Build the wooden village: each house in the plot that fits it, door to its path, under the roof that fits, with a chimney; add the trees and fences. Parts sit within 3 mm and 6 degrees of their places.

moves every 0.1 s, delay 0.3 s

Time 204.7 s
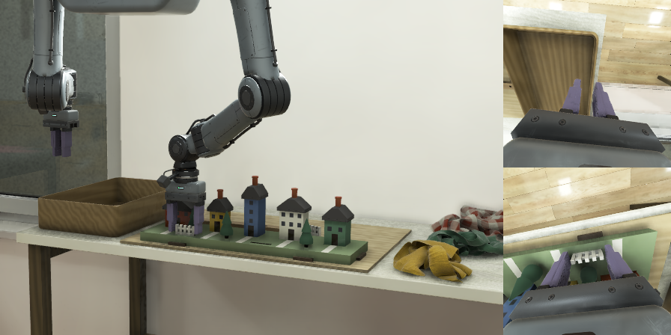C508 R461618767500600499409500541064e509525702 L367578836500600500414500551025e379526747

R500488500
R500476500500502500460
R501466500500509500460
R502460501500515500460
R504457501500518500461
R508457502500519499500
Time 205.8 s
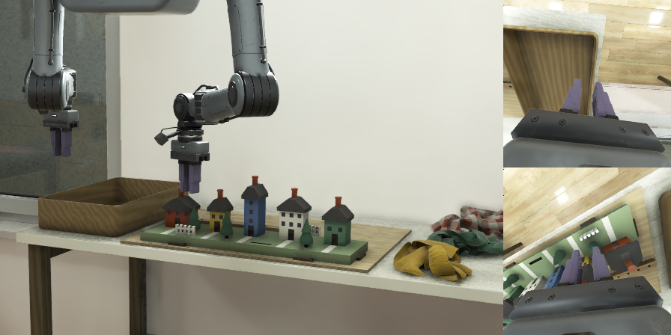C508 R464590768500600499428500569023e501523687 L367578836500600500414500551025e379526747

R538483510500519499500
R540490511500519499500e485501506
R542494512500519499500
R542498511500518500500
R542502511500518499500
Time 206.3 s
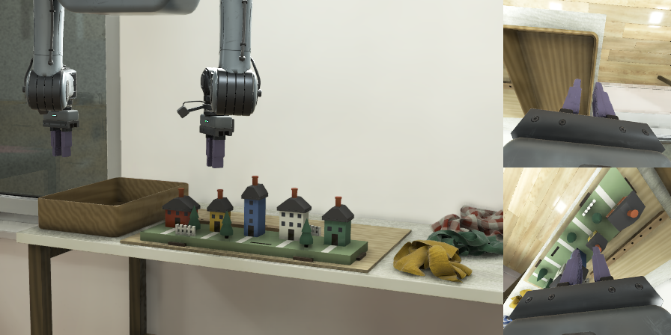C508 R482575772499600500457500590023e491522682 L367578836500600500414500551025e379526747

R541506511500519499500
R542509512500519499500
R540514511500518500500
R538518510500518499500
R535522509500519499500
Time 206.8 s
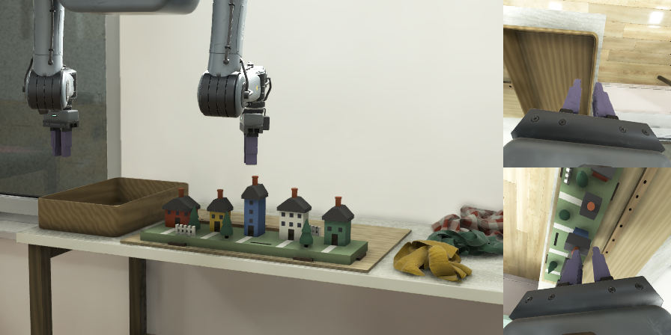C508 R505575778499600500492500600023e486524690 L367578836500600500414500551025e379526746

R534525509500519499500
R531528509500519499500
R530531508501518499500
R529533507501518500500
R527533507500519500500
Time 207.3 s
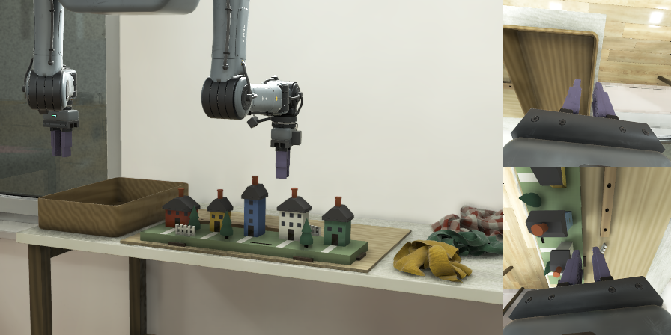C508 R526585783499600500528501596023e488526701 L367578836500600500414500551025e379526746

R524534507500519499500
R521534506500518499500
R514531503500513499500
R507524502500508499500
R502514500500504500500
